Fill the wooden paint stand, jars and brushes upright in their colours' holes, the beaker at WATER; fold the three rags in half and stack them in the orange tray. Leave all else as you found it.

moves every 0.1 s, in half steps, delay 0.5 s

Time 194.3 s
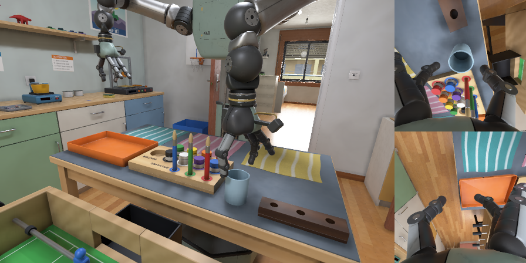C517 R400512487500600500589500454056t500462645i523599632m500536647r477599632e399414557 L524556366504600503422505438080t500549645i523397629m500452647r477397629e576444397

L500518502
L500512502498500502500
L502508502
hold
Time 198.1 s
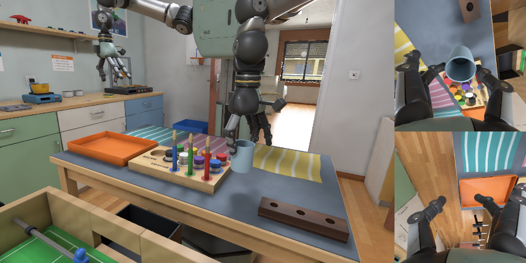C517 R400512487500600500589500454056t500462645i523599632m500536647r477599632e398414557 L529546377502600501422502438052t500537645i523420644m500467646r477421645e589438398

L442498547e437504493
L436498538e431506494
L436498534e432506496
L436500536e430506498
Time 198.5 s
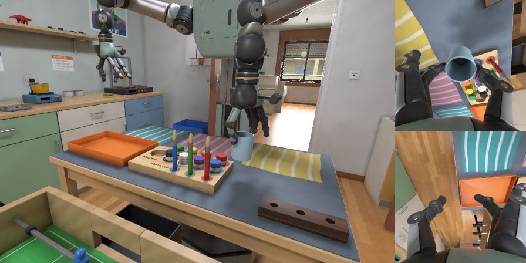C517 R401512487500600500589500454056t500462645i523599632m500536647r477599632e399414557 L531545392502600501422502438052t500537645i523420644m500467646r477421645e594437399

L436500536e427502503
L434496534e429504503
L434496534e430508507
L436498536e431508510
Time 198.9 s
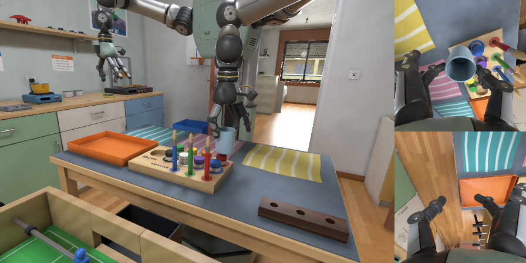C517 R400512487500600500589500454056t500462645i523599632m500536647r477599632e399414557 L519545402502600501422503438052t500536645i523420644m500467646r477421645e582438397

L436498534
L435500532
L435500530
L434500524
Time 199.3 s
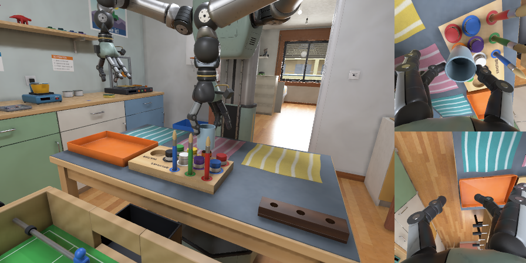C517 R400512487500600500589500454056t500462645i523599632m500536647r477599632e399414557 L504545410502600502422503438052t500537645i523420644m500467646r477421645e567438398

L430500519
L431502514
L435504512
L447512509
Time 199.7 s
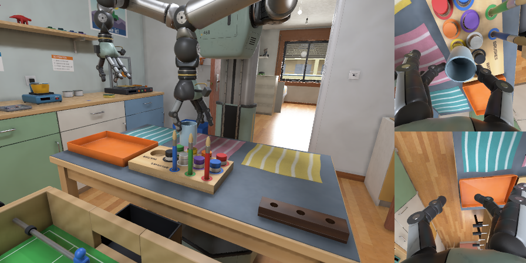C517 R400512487500600500589500454056t500462645i523599632m500536647r477599632e399414557 L490545417503600502422503438052t500537645i523420644m500467646r477421645e553440401

L462526506
L482532502
L496532501
L502524500
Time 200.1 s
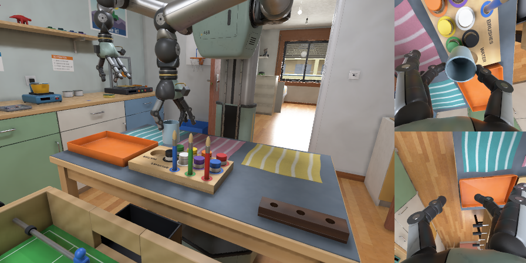C517 R400512487500600500589500454056t500462645i523599632m500536647r477599632e399414557 L475545422503600502422503438052t500536645i523420644m500467646r477421645e538442406

L504518499
L502508500
L502502502
hold
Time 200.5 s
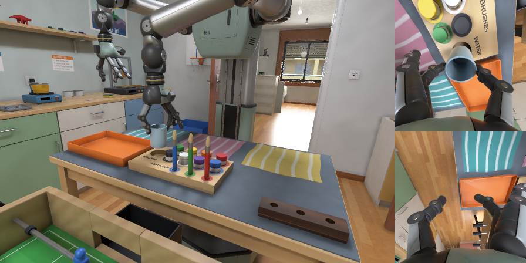C517 R400512487500600500589500454056t500462645i523599632m500536647r477599632e399414557 L465551423503600502422504438052t500536645i523420644m500467646r477421645e529446411

hold
hold
hold
hold
